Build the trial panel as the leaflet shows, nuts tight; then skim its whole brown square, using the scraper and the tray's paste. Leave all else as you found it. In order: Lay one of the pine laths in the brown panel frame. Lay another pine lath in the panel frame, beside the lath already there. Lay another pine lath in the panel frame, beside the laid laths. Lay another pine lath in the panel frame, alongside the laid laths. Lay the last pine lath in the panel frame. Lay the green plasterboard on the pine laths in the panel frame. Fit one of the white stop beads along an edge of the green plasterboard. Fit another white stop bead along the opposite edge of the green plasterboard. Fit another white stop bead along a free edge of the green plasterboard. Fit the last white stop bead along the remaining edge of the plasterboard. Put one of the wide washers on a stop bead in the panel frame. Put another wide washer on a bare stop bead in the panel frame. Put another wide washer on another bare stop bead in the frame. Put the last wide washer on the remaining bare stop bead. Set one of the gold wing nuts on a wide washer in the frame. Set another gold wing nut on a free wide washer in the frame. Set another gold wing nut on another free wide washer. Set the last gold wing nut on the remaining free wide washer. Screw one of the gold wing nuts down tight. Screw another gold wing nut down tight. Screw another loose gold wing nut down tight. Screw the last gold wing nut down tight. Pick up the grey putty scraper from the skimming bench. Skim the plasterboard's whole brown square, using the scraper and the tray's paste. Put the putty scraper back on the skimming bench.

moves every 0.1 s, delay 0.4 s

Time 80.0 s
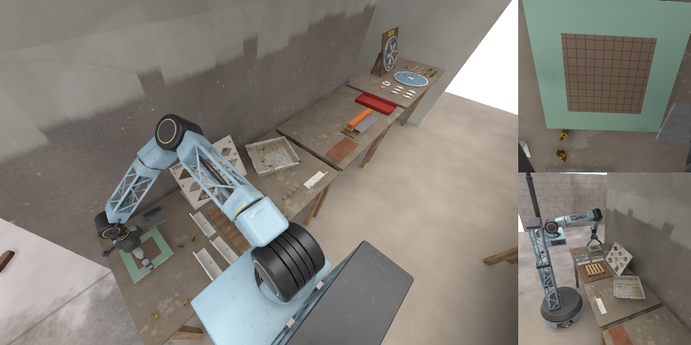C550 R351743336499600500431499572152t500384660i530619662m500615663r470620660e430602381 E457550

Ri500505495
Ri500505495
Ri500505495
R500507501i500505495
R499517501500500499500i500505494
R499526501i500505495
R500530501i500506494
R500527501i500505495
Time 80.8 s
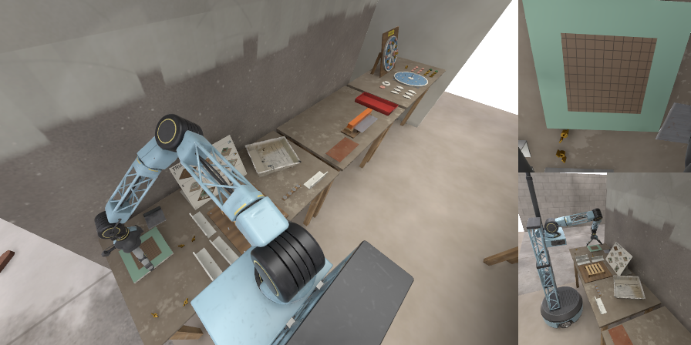C550 R351743336499600500431499572152t500380656i530616665m500618660r470619660e430602381 E457550

R500521499i500506494
R500513500i500505494
Ri500504495
Ri500504495
Ri500504494
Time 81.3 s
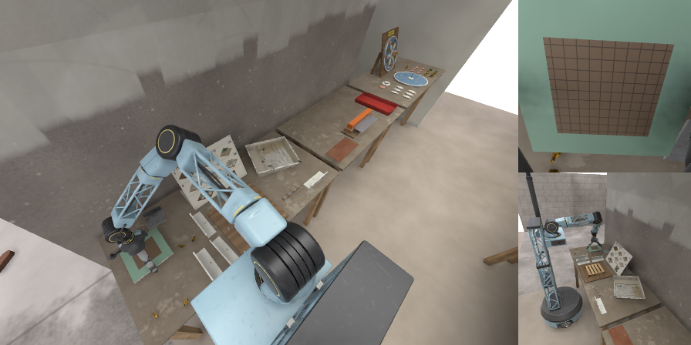C550 R350757337501600500431500572152t500380655i530616665m500618660r470619660e426612380 E457550

Ri500504493
Ri500505492
Rt500503503i500487507m500497502r500496502
Rt500507507i500487509m500493504r500492504
Rt500510509i500488508m500490506r500490506
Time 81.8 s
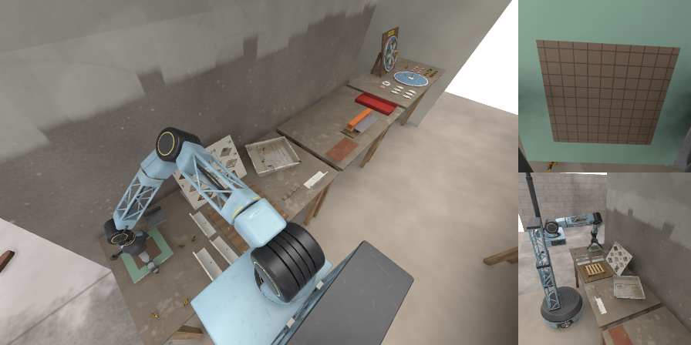C550 R351759337500600500431500572152t500380655i530619661m500618660r470619660e426613380 E457550

Rt500512510i500502498m500488507r500489507
Rt500502501i500496502m500502499r500501499
Rt500507504i500491505m500501499r500499500
Rt500515508i500486508m500495503r500494503
R500501500t500521511i500484508m500490505r500489506
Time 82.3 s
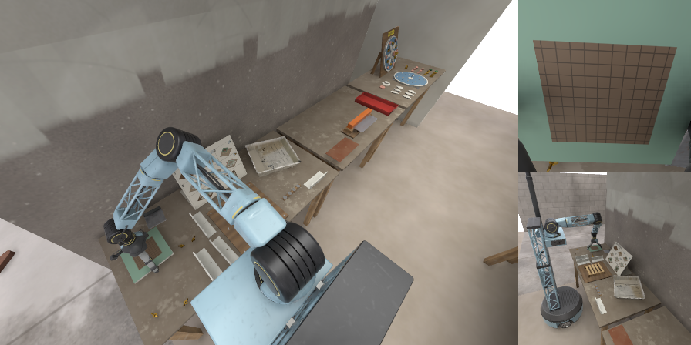C550 R350758337500600500431500572152t500386661i530610666m500611665r470611665e426613380 E457550

hold
Rt500521512i500483509m500491505r500488506
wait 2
Rt500522511i500484508
R500501500
R500499500
R501492500
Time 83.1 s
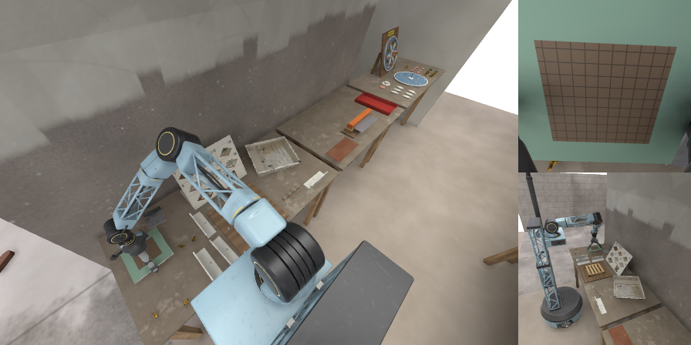C550 R350758337500600500431500572152t500388662i530608666m500609666r470608666e426613380 E457550

R502480501
R509470505
R524467511
R538472517
R548483522
R553493524
R554498524
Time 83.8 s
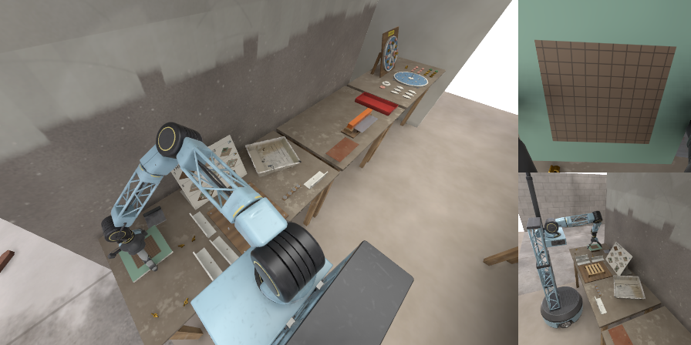C550 R353750338500600500431500572152t500388662i530608666m500609666r470609665e432604383 E457550

R554499524
R553499524
R554500524e541487518
R553499524
R554499524
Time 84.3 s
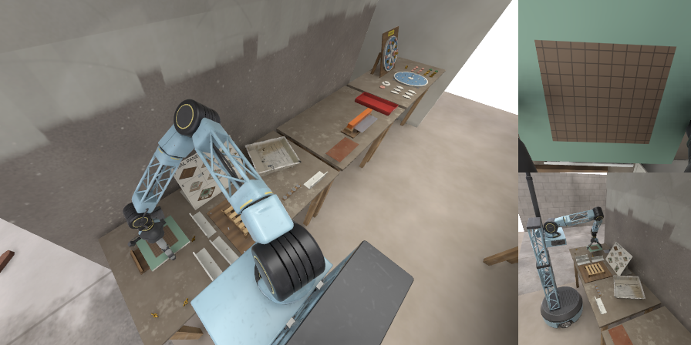C550 R379744349500600500431499572152t500388662i530608666m500609666r470609665e450592394 E457550

R553499524t500520511i500485508r500488506
R553499524e542489511
R554499524e544490510
R554499524e545488508
R554499524500501499500e543488505
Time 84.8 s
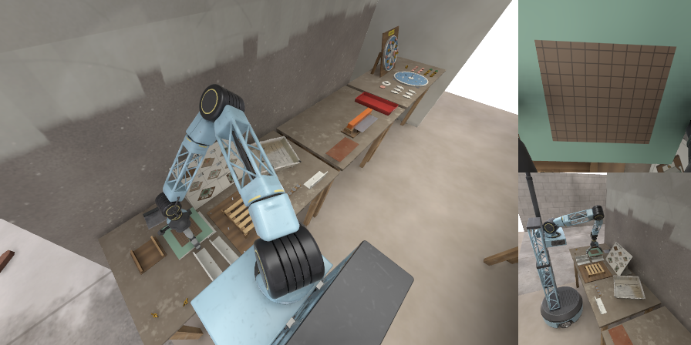C550 R407744362500600500431500572152t500388662i530608666m500609666r470609665e471584401 E457550

R553499523
R553498524
R553499524e543488500
R553499524e544489499
R554499524e541489496
